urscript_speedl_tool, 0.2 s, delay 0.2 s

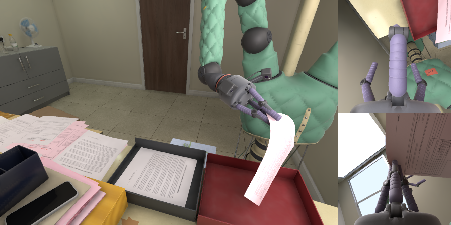R 235 202 339, 43 17 -89, -7 99 15, 6. L 474 270 314, 0 100 0, -96 0 29, 102. Camera 498, 0 48 88, 100 0 0

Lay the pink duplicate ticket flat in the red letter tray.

speedl(in_tool([0.000, 0.000, 0.000, 0.00, 0.00, 0.00]), a=5) # right
rq_move(236) # right
speedl(in_tool([0.000, 0.000, 0.000, 0.00, 0.00, 0.00]), a=5) # left
rq_move(0) # left
